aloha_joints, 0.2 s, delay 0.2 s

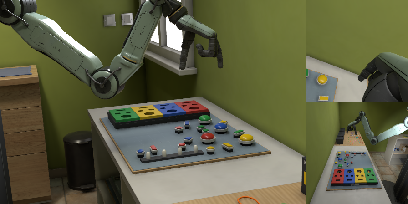R joints 10 45 107 7 -115 -5, 704 -72 318, 0 0 -100, 100 0 0, 72, tips 20 -7 149, 20 115 150, 8 53 90, -13 48 80. Torso joints 611. Base. Camera 678 -1611 572, -9 97 -24, 100 8 -5
[0.181, 0.785, 1.867, 0.120, -2.009, -0.094, 0.62, 0.020, -0.007, 0.149, 0.020, 0.115, 0.150, 0.008, 0.053, 0.090, -0.013, 0.048, 0.080, 0.611, 0.000, 0.000, 0.000]

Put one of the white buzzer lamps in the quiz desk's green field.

[0.215, 0.682, 1.963, 0.143, -2.004, -0.112, 0.42, 0.020, 0.010, 0.149, 0.020, 0.099, 0.150, 0.008, 0.053, 0.090, -0.014, 0.048, 0.080, 0.611, 0.000, 0.000, 0.000]
